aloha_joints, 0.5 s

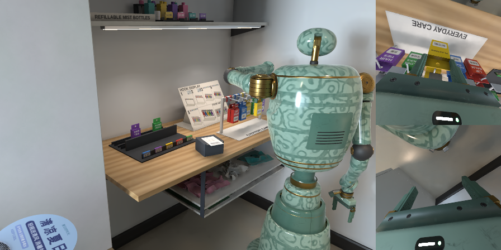R joints -18 -1 17 60 22 -42 66, 87 -311 467, 0 0 -100, 98 18 0, 110. L joints 96 18 -86 84 119 -119 145, 537 79 1028, 13 11 -99, -62 78 0, 54. Torso joints 340. Base. Camera -1255 706 1500, 94 -9 -33, -9 -100 1
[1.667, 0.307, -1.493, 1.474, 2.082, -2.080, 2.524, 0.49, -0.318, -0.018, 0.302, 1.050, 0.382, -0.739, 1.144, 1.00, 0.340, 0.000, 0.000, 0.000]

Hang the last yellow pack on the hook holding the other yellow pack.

[1.621, 0.315, -1.476, 1.399, 2.003, -2.052, 2.423, 0.41, -0.318, -0.018, 0.302, 1.050, 0.382, -0.739, 1.144, 1.00, 0.340, 0.000, 0.000, 0.000]
